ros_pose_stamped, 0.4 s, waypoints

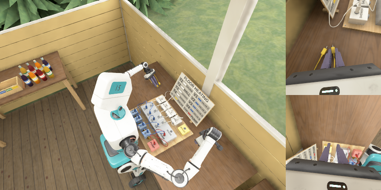R 486 -356 242, 1 25 -97, -100 0 -1, 27. L 588 399 17, 22 -53 -82, -92 -39 0, 15. Base. Camera 28 -599 1383, 22 56 -80, 88 -46 -8
right_pose: {position: {x: 0.4862, y: -0.3559, z: 0.2417}, orientation: {x: -0.703, y: 0.700, z: 0.085, w: 0.090}}
right_gripper: {position: 0.0268}
left_pose: {position: {x: 0.5882, y: 0.3992, z: 0.0168}, orientation: {x: 0.796, y: -0.525, z: 0.251, w: 0.167}}
left_gripper: {position: 0.0148}
base: {forward: 0.0000, left: 0.0000, turn_left: 0.000}

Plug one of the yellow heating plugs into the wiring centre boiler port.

right_pose: {position: {x: 0.4866, y: -0.3559, z: 0.2418}, orientation: {x: -0.703, y: 0.700, z: 0.085, w: 0.090}}
left_pose: {position: {x: 0.5625, y: 0.3711, z: 0.1253}, orientation: {x: 0.667, y: -0.669, z: 0.300, w: 0.131}}
left_gripper: {position: 0.0000}
base: {forward: 0.0001, left: 0.0000, turn_left: 0.000}
